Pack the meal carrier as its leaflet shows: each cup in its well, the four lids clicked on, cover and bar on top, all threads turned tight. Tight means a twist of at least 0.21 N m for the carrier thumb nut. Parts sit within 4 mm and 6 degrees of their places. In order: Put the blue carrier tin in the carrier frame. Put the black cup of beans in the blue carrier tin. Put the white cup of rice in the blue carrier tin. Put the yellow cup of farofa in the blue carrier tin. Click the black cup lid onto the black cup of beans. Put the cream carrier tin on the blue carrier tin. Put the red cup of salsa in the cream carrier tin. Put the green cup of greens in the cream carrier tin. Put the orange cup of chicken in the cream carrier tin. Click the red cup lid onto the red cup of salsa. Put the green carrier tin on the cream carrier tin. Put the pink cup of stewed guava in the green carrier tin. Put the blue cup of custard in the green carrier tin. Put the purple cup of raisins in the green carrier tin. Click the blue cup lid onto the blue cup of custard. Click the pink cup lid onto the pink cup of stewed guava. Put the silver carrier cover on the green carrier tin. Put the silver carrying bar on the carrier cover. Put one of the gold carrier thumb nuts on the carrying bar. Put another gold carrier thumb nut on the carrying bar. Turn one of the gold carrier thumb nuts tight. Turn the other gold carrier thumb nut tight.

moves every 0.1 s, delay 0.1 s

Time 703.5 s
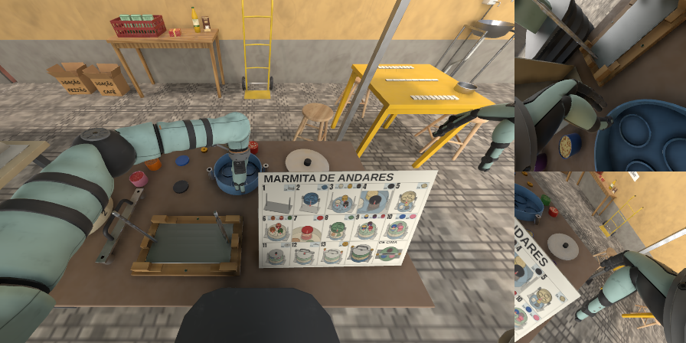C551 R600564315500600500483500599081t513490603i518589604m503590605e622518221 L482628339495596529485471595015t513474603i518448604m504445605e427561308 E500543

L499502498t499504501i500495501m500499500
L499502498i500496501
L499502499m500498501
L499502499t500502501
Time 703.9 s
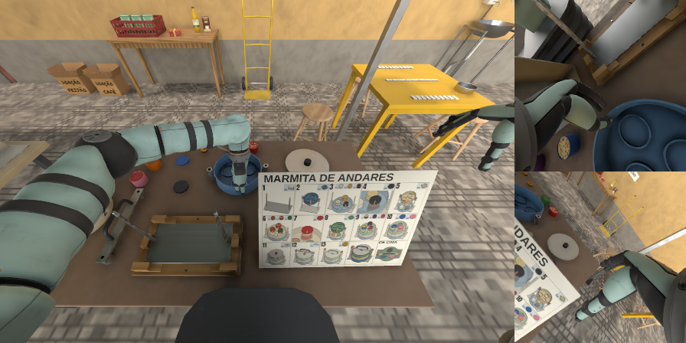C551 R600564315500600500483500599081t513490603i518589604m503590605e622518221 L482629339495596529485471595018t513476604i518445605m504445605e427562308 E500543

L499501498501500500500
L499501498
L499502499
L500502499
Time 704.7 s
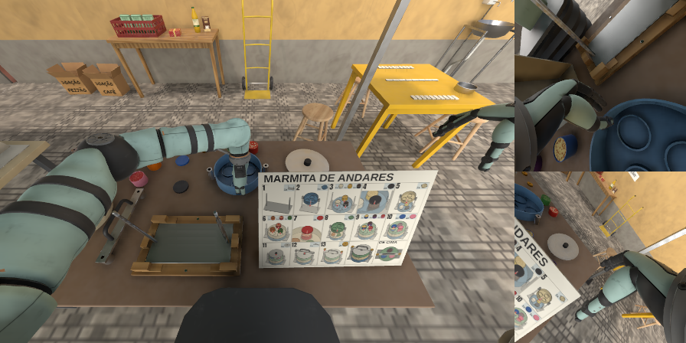C551 R600564315500600500483500599081t513490603i518589604m503590605e622518221 L482632339495596529485470594020t513477605i518444605m504444605e427564308 E500543

L499514499
L499519499
L499521499
L499518499
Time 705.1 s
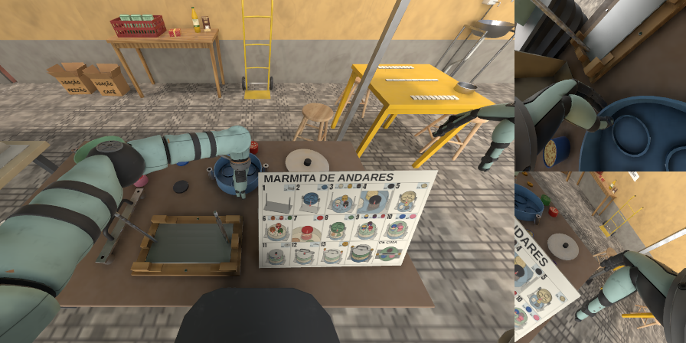C551 R600564315500600500483500599081t513490603i518589604m503590605e622518221 L482639339495596529485471594020t513477605i518444605m504444605e429568307 E500543

L499512499
L499506498
hold
hold
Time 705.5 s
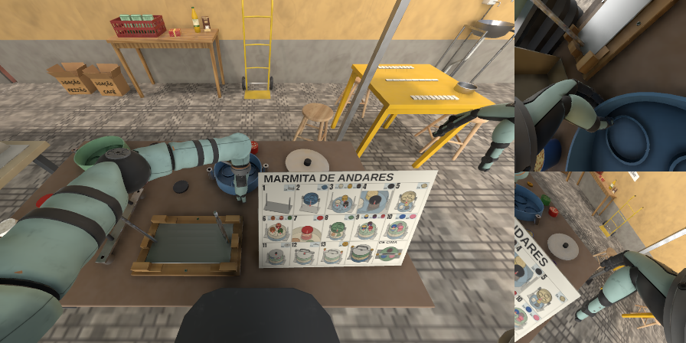C551 R600564315500600500483500599081t513490603i518589604m503590605e622518221 L482644339495596529485470594021t512477605i518444605m504444605e430572306 E500543

hold
Lt500499500i500503500m500504500
Li500505500m500505500
Lm500505500
Li500505500m500505500
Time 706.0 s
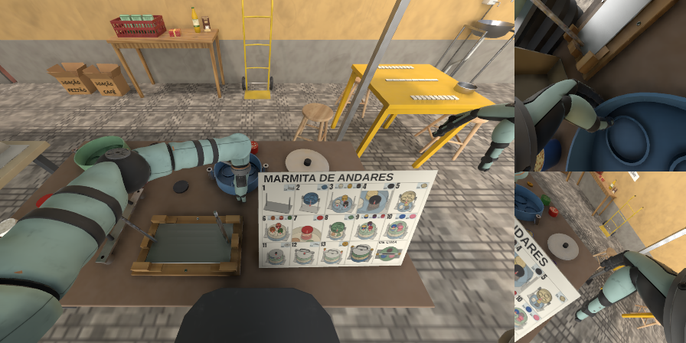C551 R600564315500600500483500599081t513490603i518589604m503590605e622518221 L482644339495595529485470594018t512478605i518447605m504447605e430572306 E500543

Li500505500m500505500
Li500505500m500505500
Li500505500m500506500
Li500505500m500506500
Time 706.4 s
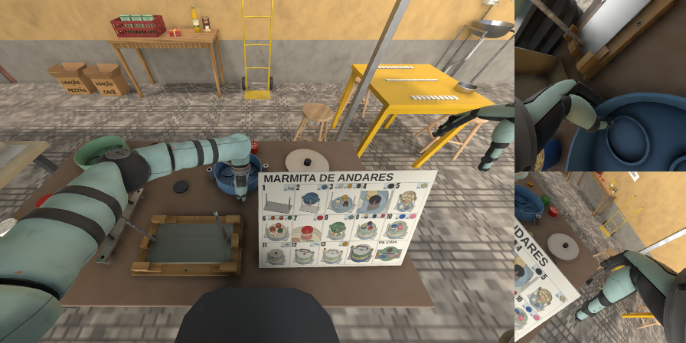C551 R600564315500600500483500599081t513490603i518589604m503590605e622518221 L482644339495595529485470594012t512477605i518452605m504453606e430572306 E500543

Lt501494499i500503499m500501499
Lt502484495i499508496m500503497
Lt503473490i499514492m500507495
Lt504468487i498517491m501509495
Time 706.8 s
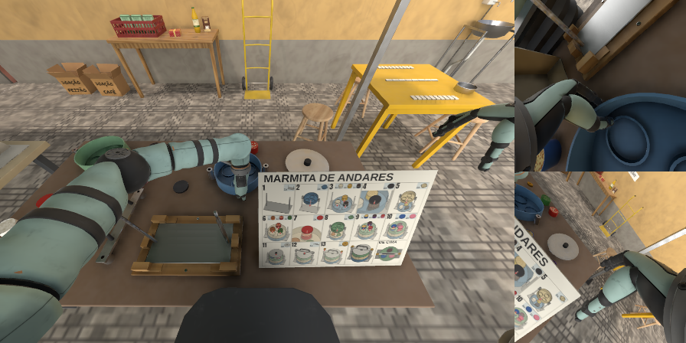C551 R600564315500600500483500599081t513490603i518589604m503590605e622518221 L482644339495595530485470594008t512477605i518456605m503456605e430572306 E500543

Li500517491
Lt504468486
hold
hold
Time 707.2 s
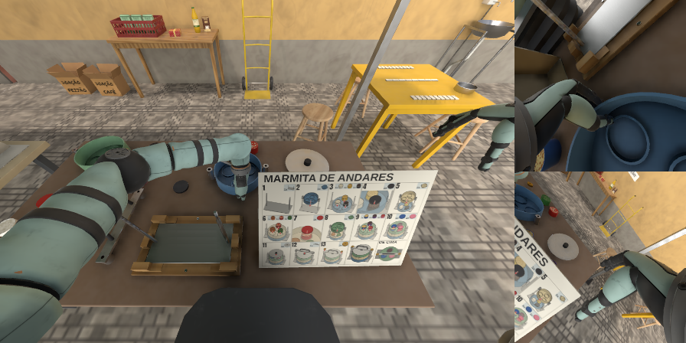C551 R600564315500600500483500599081t513490603i518589604m503590605e622518221 L482644339495595530485470594006t514476605i517457604m505456605e430572306 E500543

L499496499
L499491499
L501483500500497500500
L504476500500494500500
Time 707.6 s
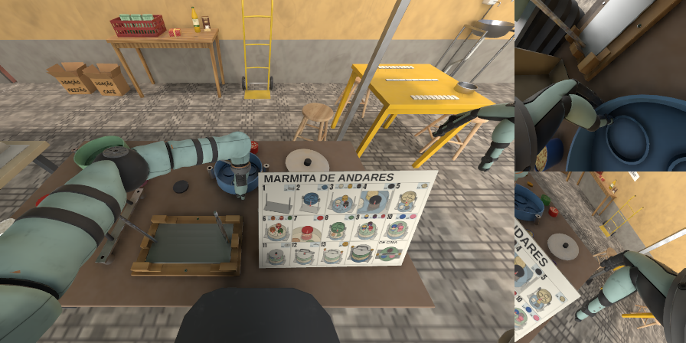C551 R600564315500600500483500599081t513490603i518589604m503590605e622518221 L482642339495595529484470594006t513476605i517457604m506456605e429571306 E500543

L505471498500489500500
L505469498500485500500t503476489i499516492m499510496e496479504
L505473499500484500500
L505477500501483500500
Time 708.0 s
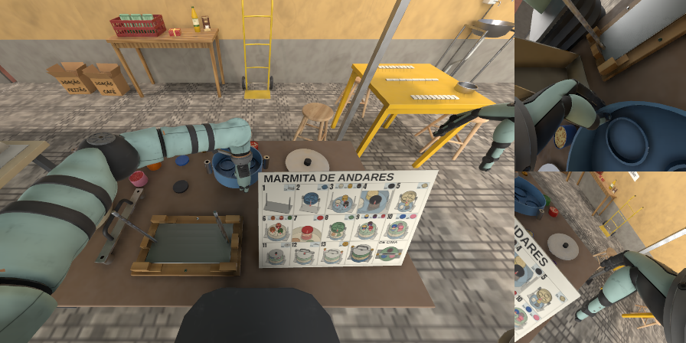C551 R600564315500600500483500599081t513490603i518589604m503590605e622517221 L485630338490596527467471590000t513469603i517460604m506458605e428563308 E500543

L504478501501483500500
L503479501500483500500
L502480501501483500500
L500480501501483500500
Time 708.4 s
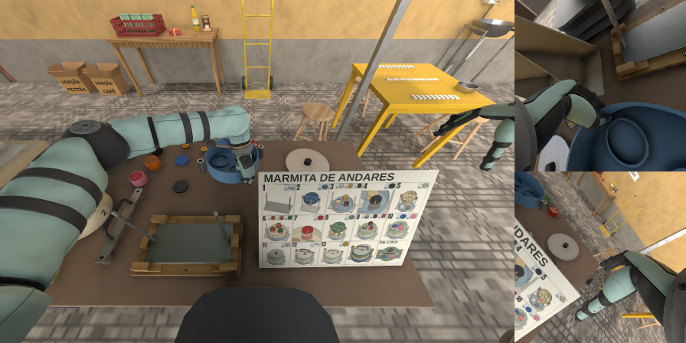C551 R600564315500600500483500599081t513490603i518589604m503590605e622517221 L487621339483596523445471578000t513470604i517460604m507458605e426557308 E500543

L498479500501484500500
L498478501501484500500m497510494
L497479499500483500500
L496478498500483500500
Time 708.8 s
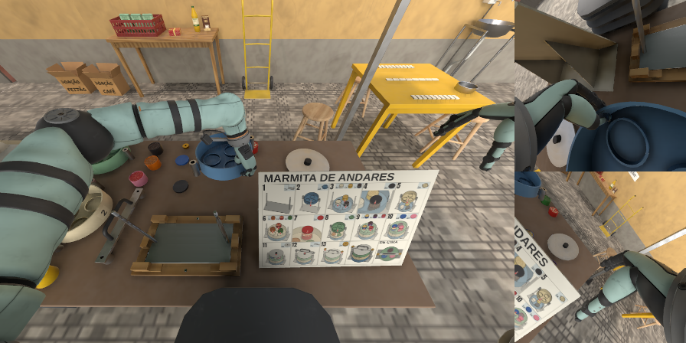C551 R600564315500600500483500599081t513490603i518589604m503590605e622517221 L486613340478596519427471562000t513470604i517460604m507458605e423551307 E500543

L495478496501483500500e489482496
L494479494501483500500e488481495
L494480493500483501500e490482495
L494482493500484501500e491483495
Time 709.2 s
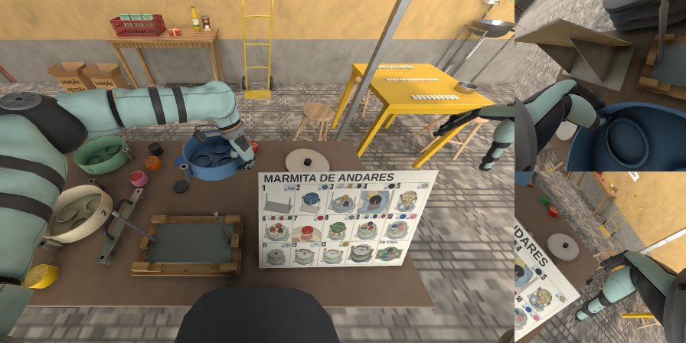C551 R600564315500600500483500599081t513490603i518589604m503590605e622517221 L484605338474596512413471540000t513470604i517460604m507458605e417544306 E500543

L495484495501484500500
L496487498501483500500
L496487498500483501500
L495488497500484501500
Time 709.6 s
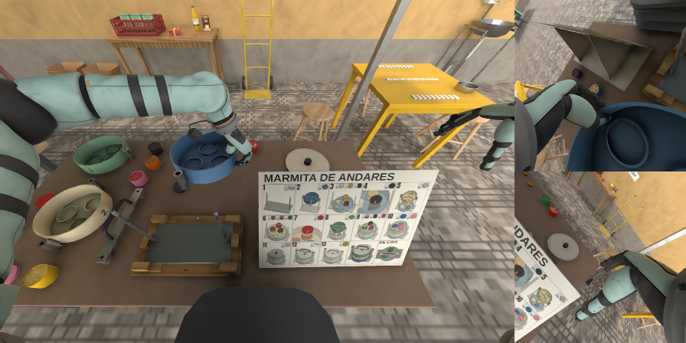C551 R600564315500600500483500599081t513490603i518589604m503590605e622517221 L482598336472596505406471517000t513470604i517460604m507458605e412537303 E500543

L494488497500484501500t504475488m497511493
L493488496500483501500
L492488495500483501500
L491488495500483501500
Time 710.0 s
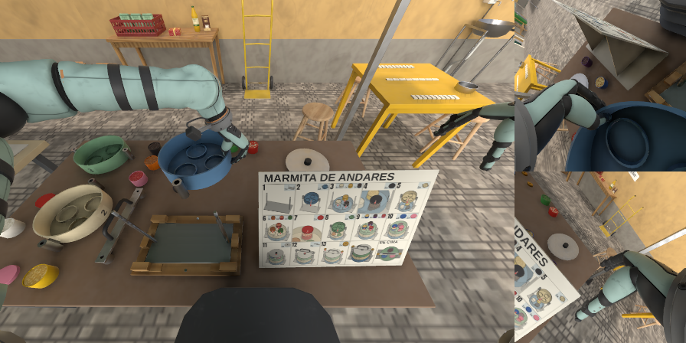C551 R600564315500600500483500599081t513490603i518589604m503590605e622517221 L480594335471596498405471492000t513470604i517460604m505459604e409532300 E500543

L491488494500483501500
L490488493500484501500
L489488491500484501500
L488488490500483501500e492483488
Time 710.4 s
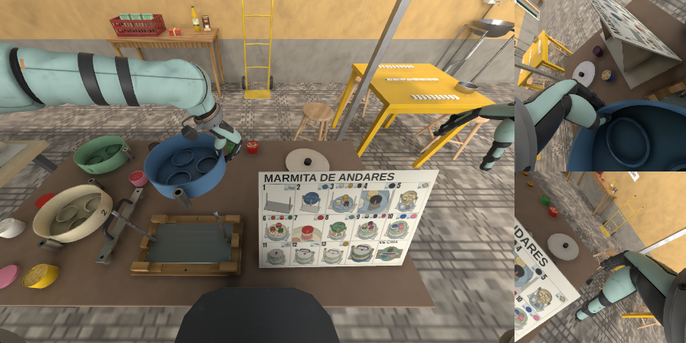C551 R600564315500600500483500599081t513490603i518589604m503590605e622517221 L476590332473596491410471468000t513470604i517460604m505459604e405526296 E500543

L487488490500483501500e492482487
L486488490500483501500
L486489489500483501500
L485490489499484501500
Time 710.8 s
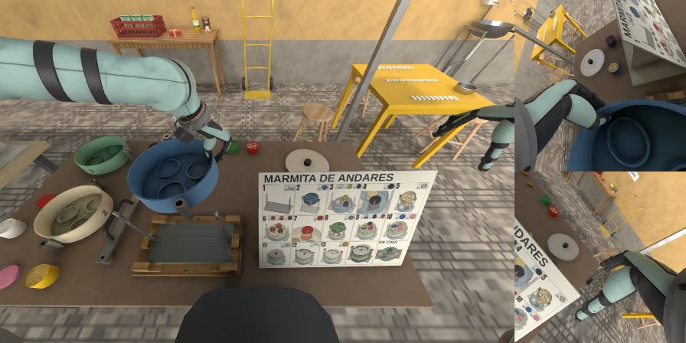C551 R600564316500600500483500599081t513490603i518589604m503590605e622518221 L471586328476596484421472445000t513470604i517460604m505459604e400520290 E500543

L485489489499484501500
L484489489500483501500
L484490490500483501500
L483491490499483501500
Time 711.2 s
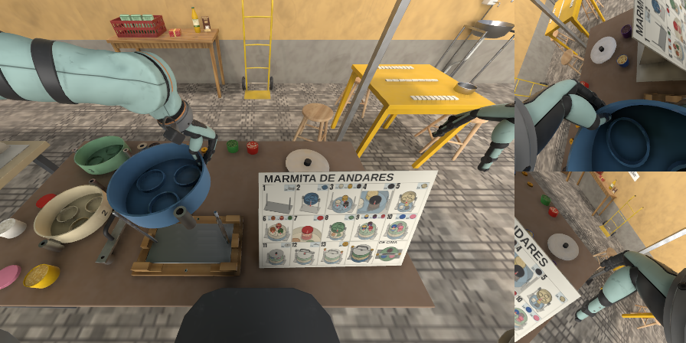C551 R600564316500600500483500599081t513490603i518589604m503590605e622518221 L464582324481596479438472427000t513470604i517460604m505459604e395515283 E500543

L483492489499484501500
L483492490499484501500t503475489i499516491m499510494
L483493490499483501500
L483494490499483501500
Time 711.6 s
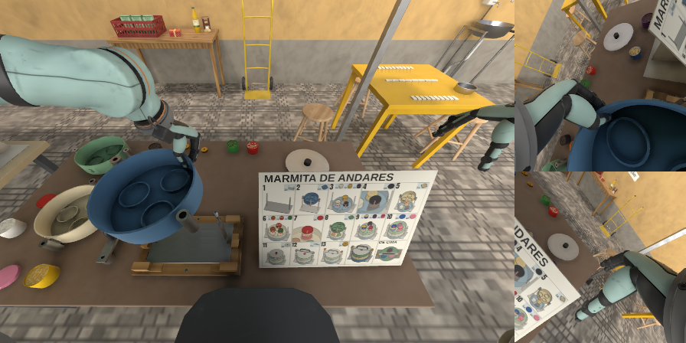C551 R600564316500600500483500599081t513490603i518589604m503590605e622518221 L457579319487596475459472414000t513470604i517460604m505459604e390512276 E500543

L482495490499483501500
L482495489499483501500
L481496484499484501500
L481498480499484500500
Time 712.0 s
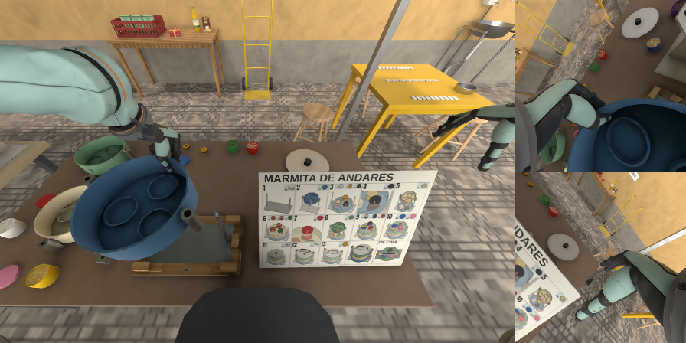C551 R600564316500600500483500599081t513490603i518589604m503590605e622518221 L449578315494596472483472406000t513470604i517460604m504459604e385511269 E500543

L482502482499485500500
L485505486499487501500
L490506491499491501500
L494504496499495501500
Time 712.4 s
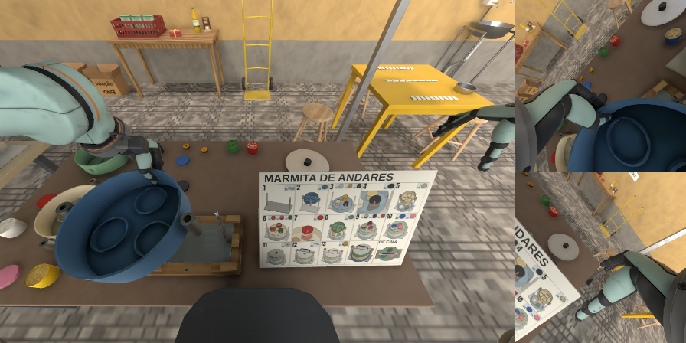C551 R600564316500600500483500599081t513490603i518589604m503590605e622518222 L443580308501596472503472404000t513470604i517460604m504459604e380513262 E500543

L497501499
hold
L500498498498500500500
L500498498
